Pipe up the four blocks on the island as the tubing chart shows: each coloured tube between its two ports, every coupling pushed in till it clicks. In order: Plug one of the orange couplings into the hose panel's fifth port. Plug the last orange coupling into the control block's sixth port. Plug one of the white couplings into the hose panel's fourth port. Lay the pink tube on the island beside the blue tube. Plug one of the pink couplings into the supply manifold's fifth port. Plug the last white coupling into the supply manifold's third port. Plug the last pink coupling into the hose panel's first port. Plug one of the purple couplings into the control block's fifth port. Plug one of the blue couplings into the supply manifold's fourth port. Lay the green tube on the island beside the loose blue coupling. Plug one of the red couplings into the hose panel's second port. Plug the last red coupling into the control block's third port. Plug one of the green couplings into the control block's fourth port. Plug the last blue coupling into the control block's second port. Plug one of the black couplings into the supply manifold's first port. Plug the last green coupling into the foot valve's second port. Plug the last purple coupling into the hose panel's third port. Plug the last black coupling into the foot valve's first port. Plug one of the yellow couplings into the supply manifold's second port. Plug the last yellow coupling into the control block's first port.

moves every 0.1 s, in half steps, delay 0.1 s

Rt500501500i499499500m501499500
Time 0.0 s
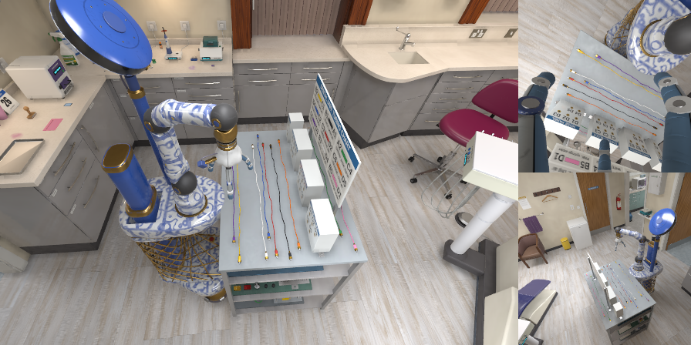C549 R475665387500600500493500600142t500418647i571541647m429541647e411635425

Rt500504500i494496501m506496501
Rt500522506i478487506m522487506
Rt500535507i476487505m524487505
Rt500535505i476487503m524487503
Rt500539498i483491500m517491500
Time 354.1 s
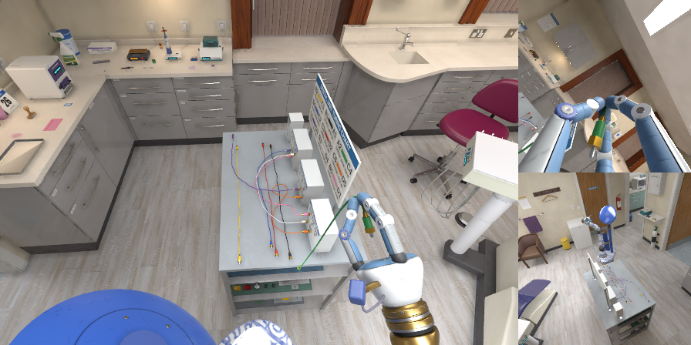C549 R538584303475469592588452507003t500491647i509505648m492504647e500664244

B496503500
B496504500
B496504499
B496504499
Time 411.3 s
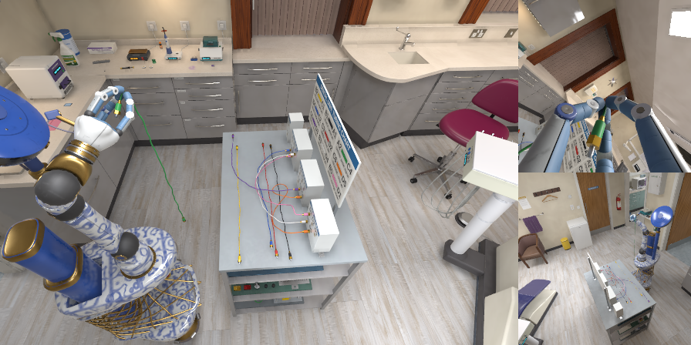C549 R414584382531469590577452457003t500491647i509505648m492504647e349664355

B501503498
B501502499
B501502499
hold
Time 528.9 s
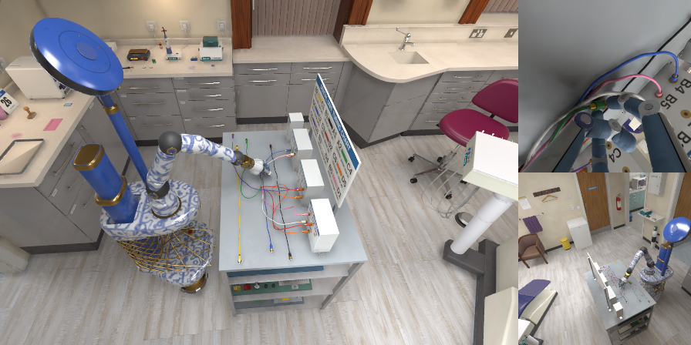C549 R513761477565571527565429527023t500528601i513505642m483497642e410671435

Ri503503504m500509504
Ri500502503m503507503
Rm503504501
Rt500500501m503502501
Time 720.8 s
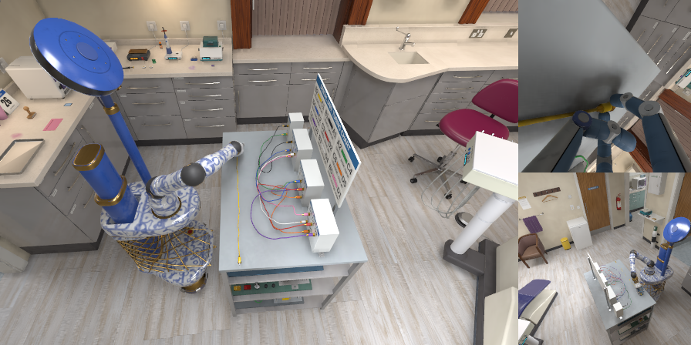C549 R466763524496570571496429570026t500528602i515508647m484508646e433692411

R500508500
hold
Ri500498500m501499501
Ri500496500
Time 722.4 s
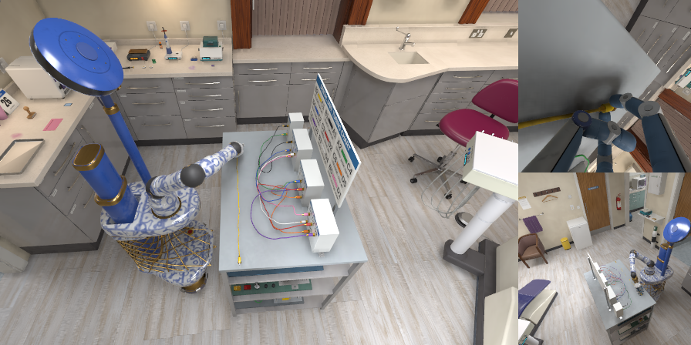C549 R466763523497570571496429570025t500528602i514508646m485509647e433693410

hold
hold
Ri483491491m518490490
Rm519489490
Ri485492493m515491492
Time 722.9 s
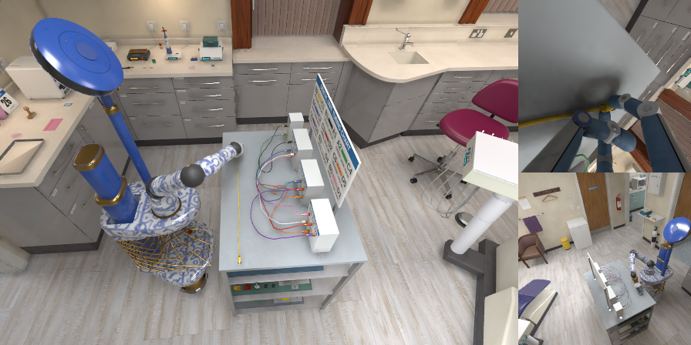C549 R466763523497570571496429570020t500528602i511506645m489507646e433693410

Ri487493494
Rm513492493
Ri488493494
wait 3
R501504497
R501502497
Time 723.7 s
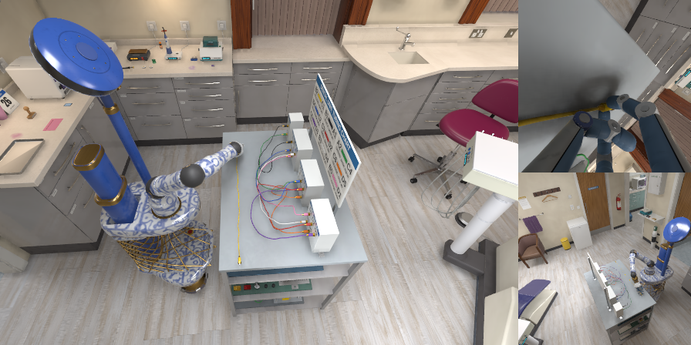C549 R466763523496570571496429570019t500528602i511505646m489506646e432693409

hold
Rm513494493
Rt500500499i488495494
Rt500500498
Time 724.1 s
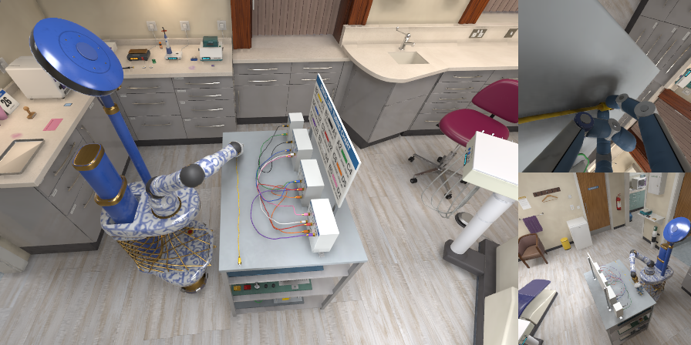C549 R466763523496570571496429570019t500528602i511504646m489504646e432692409

Ri489496495m511496495
Ri484494493m516494492
Rt500500501
R502504499i484494492
Rt500500502
Rm517494491
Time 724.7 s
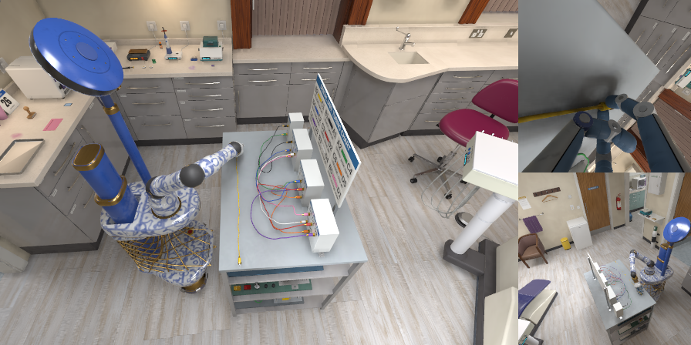C549 R466763523496570571496429570018t500528602i511504646m489504646e432692409

hold
hold
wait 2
R502482499500504500500t500500499
R504456498500508500500
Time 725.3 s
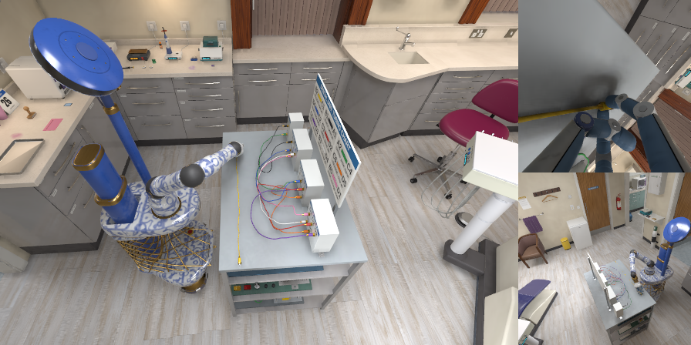C549 R466763523496570571496429570018t500528603i511504646m489504646e432692409

R511440495499518498500i484498492m516497492
R520440490500530500500
R525440488500536500500t500500501
R531440485500538500500
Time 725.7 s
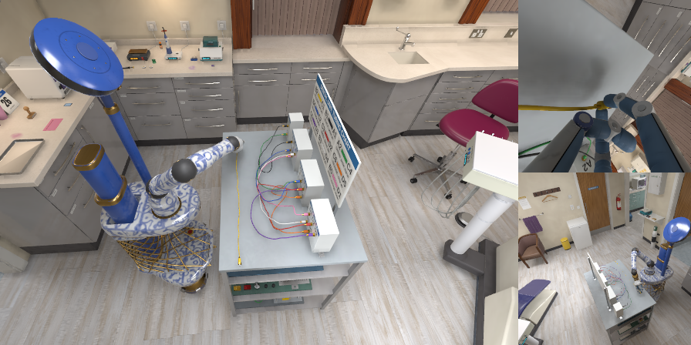C549 R469752522506571571505429570017t500528602i511501646m489501646e424684410

R533442486500536500500
R538442486500538500500
R539446485500538500500
R544452485500538500500
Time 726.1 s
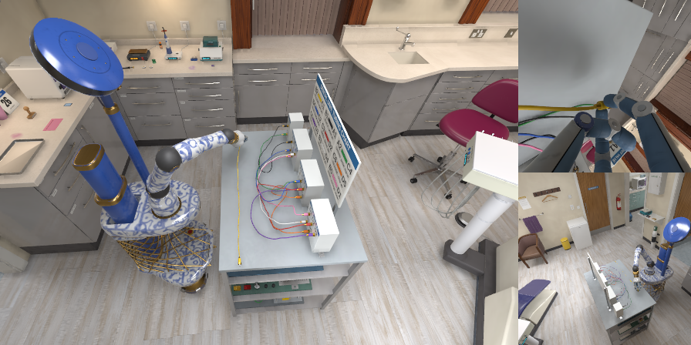C549 R476739518525571566525429566017t500528603i511501646m489501646e410674417

R549460482500538500500
R551466482500538500500
R556474479499538498500
R561482479499538498500
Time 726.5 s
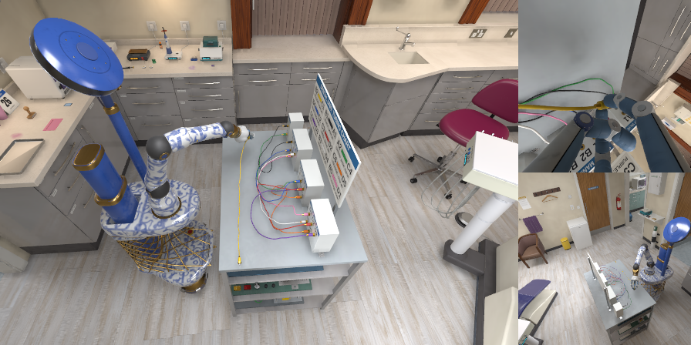C549 R488730514544571555545430555017t500528603i511501646m489501646e400668429

R563490478499540498500
R561496479499538498500
R563498478499538498500
R563502478499538498500
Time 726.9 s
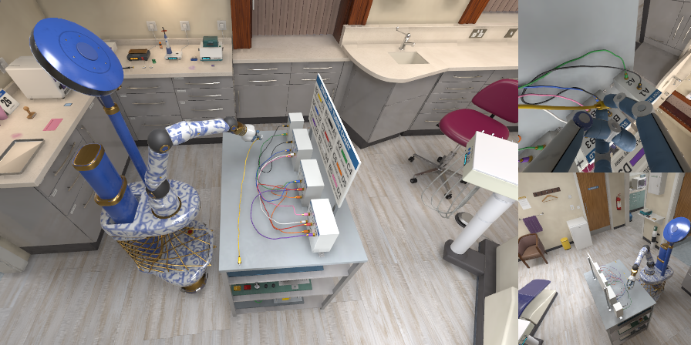C549 R501728510556571543556429543017t500528603i511501646m489501646e402668435

R564502480499540498500
R564504480499540498500
R565504479499540498500
R565504479497538499500
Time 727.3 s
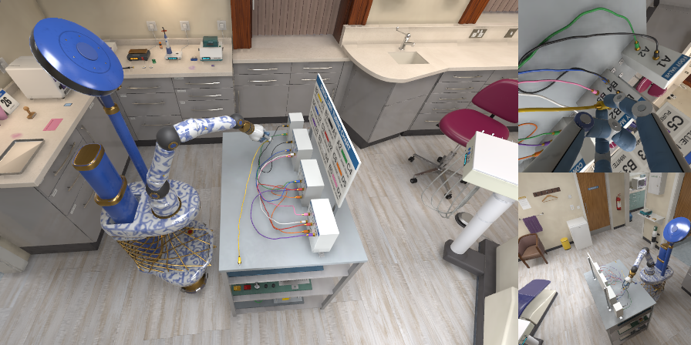C549 R514728505566571526566429525017t500528603i511501646m489501646e408671442

R565504482498538501500
R565506482499534498500
R563512487499522498500
R555514493
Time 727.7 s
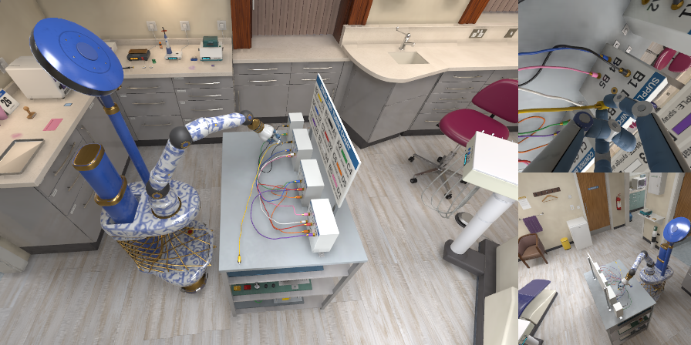C549 R529728500570571507571429507017t500528603i511501646m489501646e418677449

R534512497
hold
hold
hold
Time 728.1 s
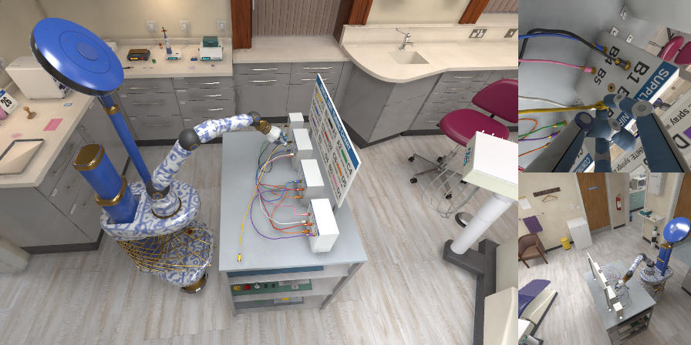C549 R536730500571571505571429505017t500528603i511501646m489501646e424681451

Rt500500499i490500496m510499496
Ri482497489m518496489
hold
hold
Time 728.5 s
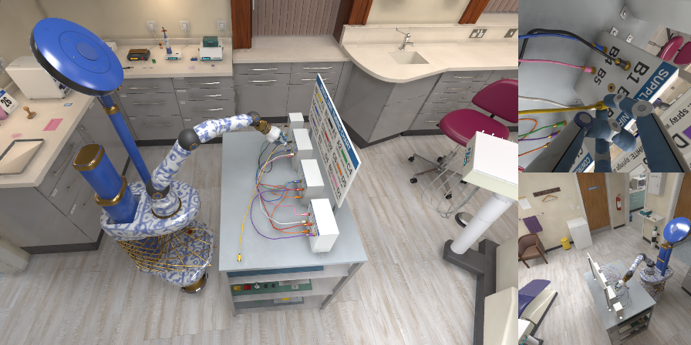C549 R536730500571571505570429505017t500528602i511501646m489501646e424681451

Rt500500501i483499491
Rm518498490
hold
hold
hold
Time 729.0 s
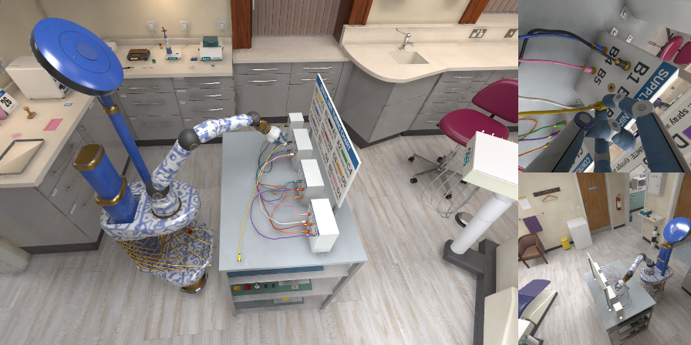C549 R536730500571571505570429505017t500528603i511499645m489500645e424681451

hold
R504518507499502498500t500500499e507504501
R506536513500502496500
R512538514
R512528510
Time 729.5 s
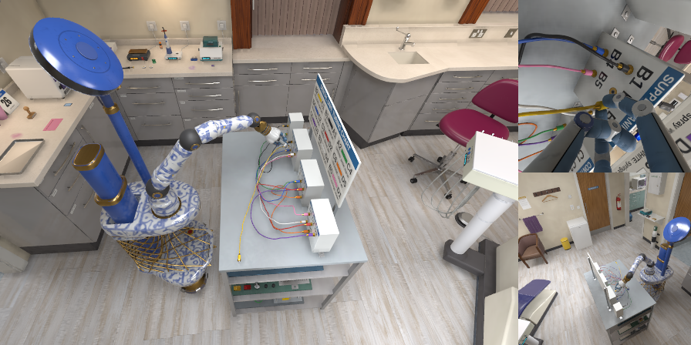C549 R537734501572570504569428504017t500529602i511499645m489500645e426682452

R513514505t500500501
R517504503
R523500502
R530498501
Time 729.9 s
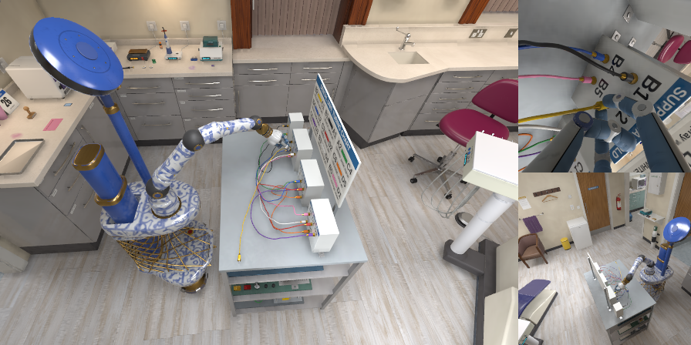C549 R540737502572569504569428504017t500529603i511499645m489500645e429685454

R521498501
hold
R506500499
R506500499
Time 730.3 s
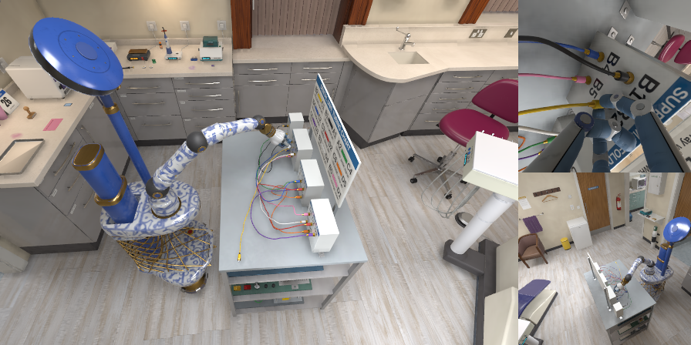C549 R543737503572570504570428504018t500529603i509495642m488497644e431688455

R506500499501502497500
R506496499
R507494501499502498500
hold
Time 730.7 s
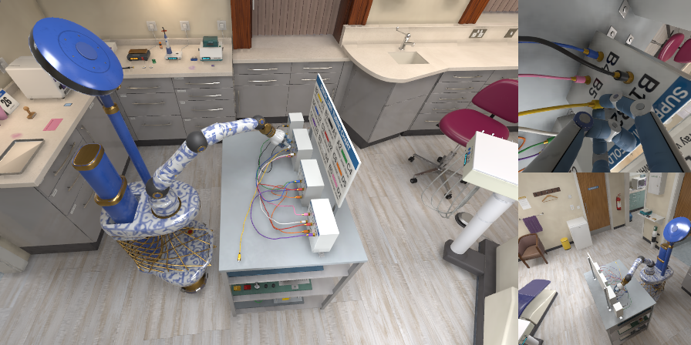C549 R543737503572569504569428503019t500529603i509495642m488496644e431687455

R507496501i484505494
R508496498
R509498500t500500499
hold
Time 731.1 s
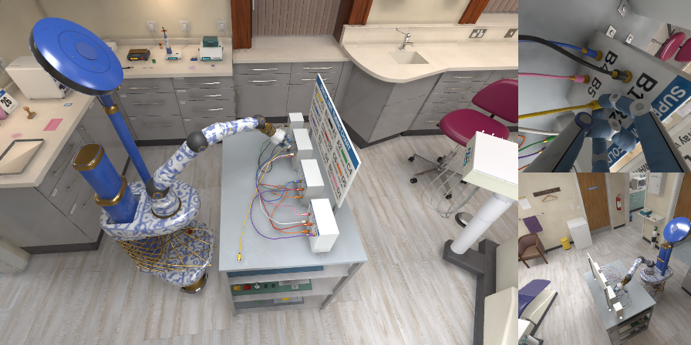C549 R544737503572569503569428503019t500528603i509494642m488496644e432688455

R506498499
hold
hold
R502496499
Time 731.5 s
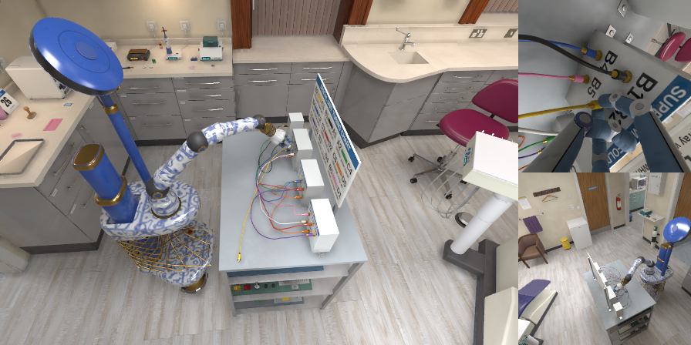C549 R544737503572569503569428503019t500529602i509494642m488495644e432688455

R500496500501502497500
R506496499
R513496500
R517496498500500500500
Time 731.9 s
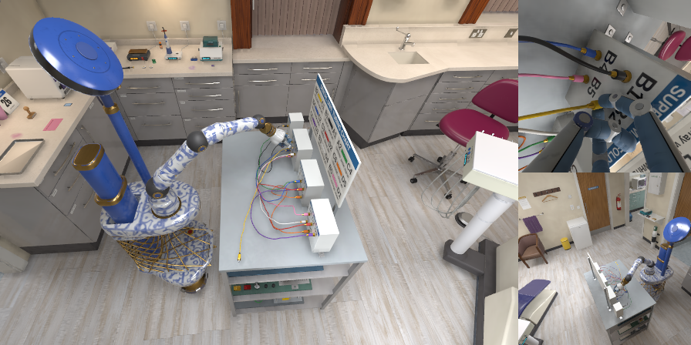C549 R544736503572569502569428502019t500528602i509493641m488495644e432688456

R515498499
hold
hold
R507500501501504497500
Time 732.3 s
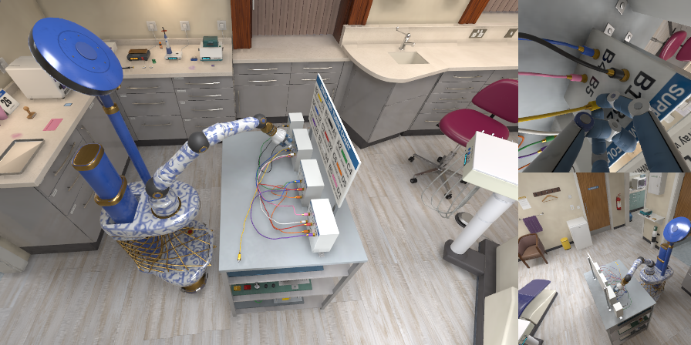C549 R545736503572570502569428502020t500529602i509491640m488495644e433689456

R504498503501508497500
R510498502499506498500
R516498501
R518500500
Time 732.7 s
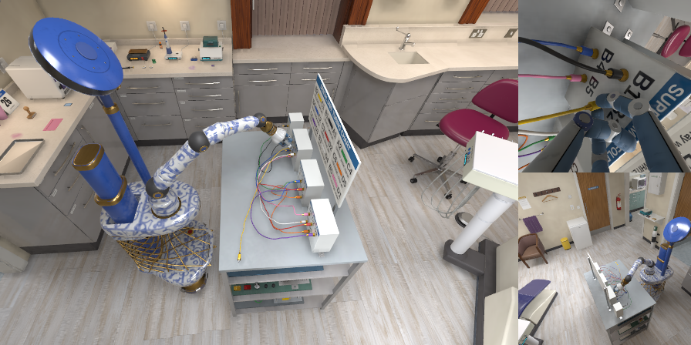C549 R545736503572569499569428500021t500529602i508490640m488495644e433690458

R518500500
hold
hold
hold
R507502501501504497500
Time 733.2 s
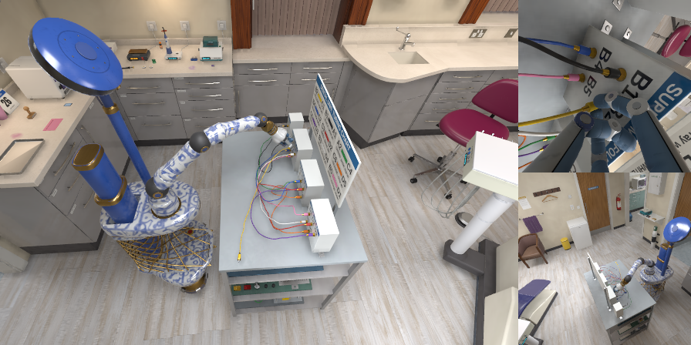C549 R546736503572570499570428500022t500528602i508488639m487494643e434691458

R505502502501508497500
R511502504
R517502503
R519502502
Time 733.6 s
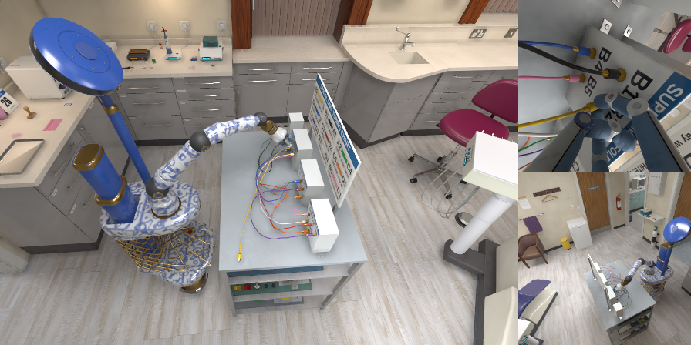C549 R546736503572569497569428497022t500529602i507488639m487494644e434692460

hold
hold
R513506498
hold
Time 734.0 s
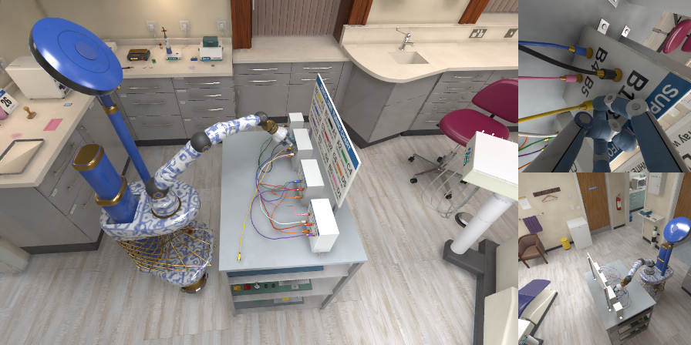C549 R547735504572569497569428497018t500528602i505488637m490497643e435693460

Rt500500499
R509506500500500500500i493506499
R499498498500498500500i492507499
R489488496500494500500t500500501
